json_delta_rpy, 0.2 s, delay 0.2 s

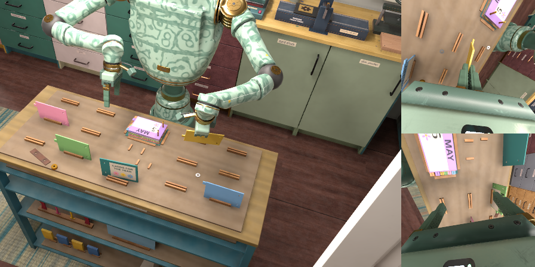R 376 -128 196, 28 5 -96, 95 15 28, 110. L 430 256 208, -29 -16 -94, -92 -24 32, 3. Base. Camera 1346 463 1166, -68 -15 -72, -31 95 10

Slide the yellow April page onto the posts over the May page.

{"right": {"position": {"x": -4.1, "y": 45.3, "z": 4.9}, "rotation": {"roll": 2.9, "pitch": -7.1, "yaw": 12.1}}, "left": {"position": {"x": 1.5, "y": -62.4, "z": -3.7}, "rotation": {"roll": -3.0, "pitch": 8.7, "yaw": 8.0}, "grip": 0.00}}
